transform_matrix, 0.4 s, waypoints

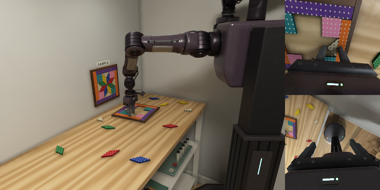R 306 27 471, 0 0 -100, 0 -100 0, 110. L 259 597 27, 0 0 -100, -92 40 0, 38. Base. Camera -807 433 528, 94 8 -33, 7 -100 -4
right matrix: 1.000 0.001 -0.002 0.306 0.001 -1.000 -0.002 0.027 -0.002 0.002 -1.000 0.471; gripper: 0.110
left matrix: -0.396 -0.918 -0.002 0.259 -0.918 0.396 0.000 0.597 0.001 0.002 -1.000 0.027; gripper: 0.038
base: 0.000 0.000 0.000

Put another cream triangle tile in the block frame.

right matrix: 1.000 0.001 -0.003 0.306 0.001 -1.000 -0.002 0.028 -0.003 0.001 -1.000 0.471
left matrix: -0.479 -0.878 -0.003 0.263 -0.878 0.479 -0.001 0.580 0.003 0.002 -1.000 0.035
